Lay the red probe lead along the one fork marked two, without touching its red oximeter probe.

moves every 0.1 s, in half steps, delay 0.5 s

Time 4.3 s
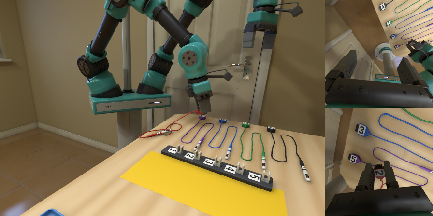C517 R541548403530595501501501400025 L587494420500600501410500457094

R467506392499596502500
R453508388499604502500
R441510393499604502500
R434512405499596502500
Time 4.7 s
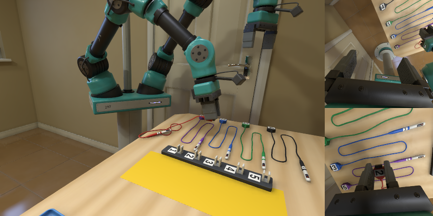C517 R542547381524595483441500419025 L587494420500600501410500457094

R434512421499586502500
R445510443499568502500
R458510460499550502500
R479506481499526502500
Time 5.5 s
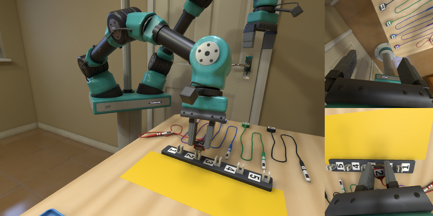C517 R522549340488596473409501542025 L587494420500600501410500457094

R497506489500502500500
R495512481
R494520485501502498500
R498522495
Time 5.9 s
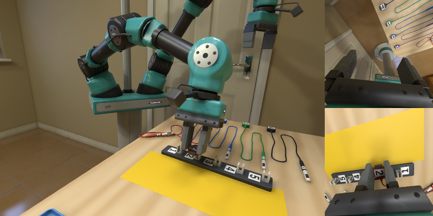C517 R519550337485595474415500552025 L587494420500600501410500457094

R498522496
R495518493
R488514484
R483510477
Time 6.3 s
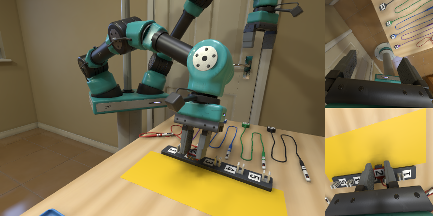C517 R519552335485596475415500553025 L587494420500600501410500457094

R479510472
R481514473
R484510479
R493508489
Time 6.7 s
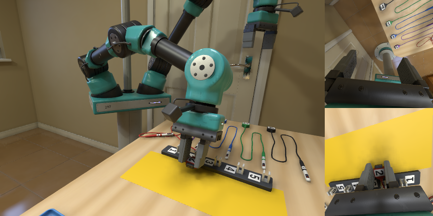C517 R518556333485596475415501553025 L587494420500600501410500457094

R497504494
hold
hold
hold
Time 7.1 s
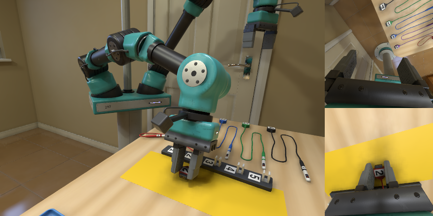C517 R513559328485596475415501553025 L587494420500600501410500457094

R500502500502500501519
hold
hold
R500498500
hold
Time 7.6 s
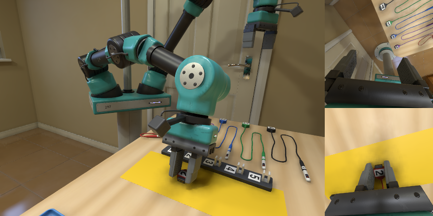C517 R513559326485596475415501553025 L587494420500600501410500457094

hold
R500498500500500500508
R500494500
R502478504500500500514
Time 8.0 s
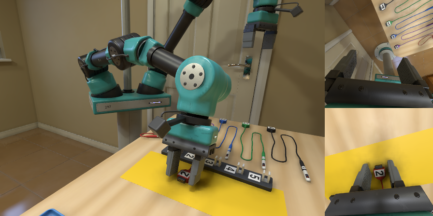C517 R513559326485596476415500553044 L587494420500600501410500457094

R507452511
R517426526504500498515
R530410545510500494500
R540410559513500493516
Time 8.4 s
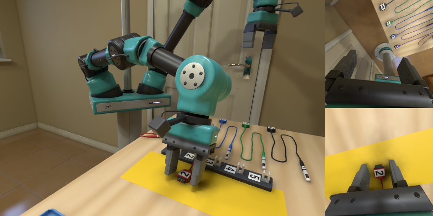C517 R513559326485596476415500553050 L587494420500600501410500457094

R542428563513500493500
R531454550510500494500
R514478524
hold
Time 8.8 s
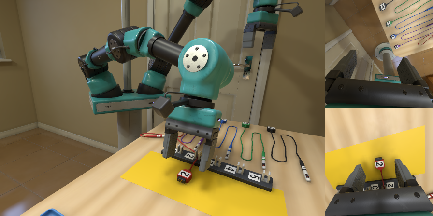C517 R515549329485596477415500553072 L587494420500600501410500457094

hold
hold
hold
hold
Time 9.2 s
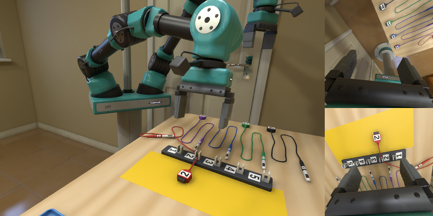C517 R523534342490598485415500553088 L587494420500600501410500457094

hold
hold
hold
hold
